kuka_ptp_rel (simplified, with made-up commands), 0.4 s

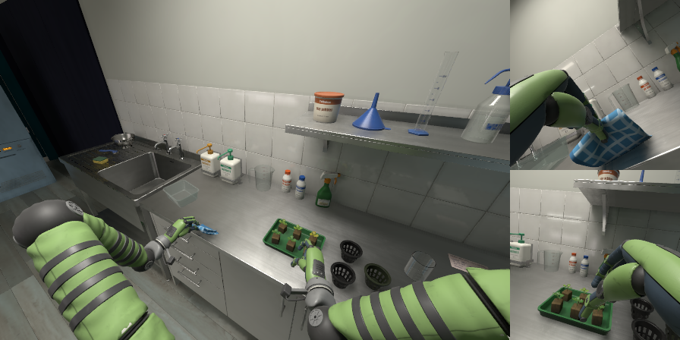R joints -10 42 43 140 33 -78 -22, 476 146 189, 50 50 -71, 82 0 58, 22, tips 16 14 146, 15 69 144, 6 34 80. L joints 88 34 24 119 -76 -72 4, 478 628 71, 84 0 -55, -55 0 -84, 0, tips 17 -27 147, 15 -43 145, 6 -35 77. Torso joints 518. Camera 50 50 747, 75 45 -49, 52 -85 0

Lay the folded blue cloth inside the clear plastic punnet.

R: GRIP(21.7)
L: PTP_REL {A1 -4.27, A2 -10.89, A3 0.65, A4 0.02, A5 10.24, A6 15.63, A7 7.96}
L: SET_middle({middle_x -0.7, middle_y -0.2, middle_z -1.0})
